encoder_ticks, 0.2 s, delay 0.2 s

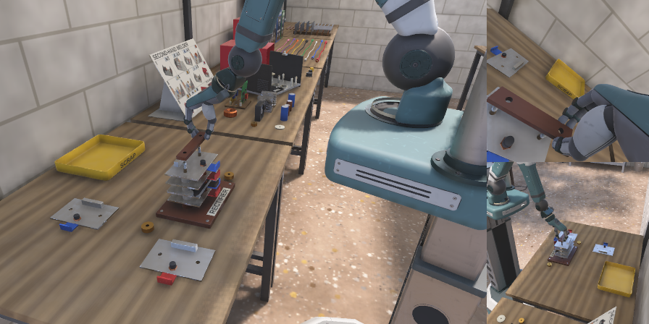R joints -7 29 132 -20 0, 519 71 179, 3 0 -100, 99 12 3, 21, tips 14 29 124, 23 63 126, 7 66 125. Torso joints 764. Base. Camera -26 687 552, 48 -73 -49, -83 -56 2
1970,2373,3555,1825,2048,21,14,29,124,23,63,126,7,66,125,764,0,0,2048

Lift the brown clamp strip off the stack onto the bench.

2085,2390,3509,1854,2049,7,17,47,119,22,53,122,6,59,122,763,0,0,2048
